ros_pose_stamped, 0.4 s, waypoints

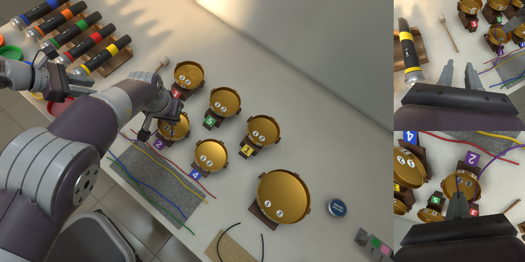R 619 39 87, 28 -8 -96, -52 82 -22, 3. L 502 265 109, 70 -30 -65, -39 -92 1, 30. Camera 401 -199 749, 34 22 -91, 71 -69 10
right_pose: {position: {x: 0.6193, y: 0.0386, z: 0.0872}, orientation: {x: -0.285, y: 0.947, z: -0.081, w: 0.123}}
right_gripper: {position: 0.0028}
left_pose: {position: {x: 0.5016, y: 0.2646, z: 0.1089}, orientation: {x: 0.890, y: -0.180, z: 0.410, w: 0.086}}
left_gripper: {position: 0.0298}

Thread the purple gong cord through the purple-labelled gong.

right_pose: {position: {x: 0.6221, y: 0.0432, z: 0.0997}, orientation: {x: -0.285, y: 0.947, z: -0.080, w: 0.123}}
right_gripper: {position: 0.0001}
left_pose: {position: {x: 0.5013, y: 0.2645, z: 0.1091}, orientation: {x: 0.890, y: -0.183, z: 0.410, w: 0.085}}
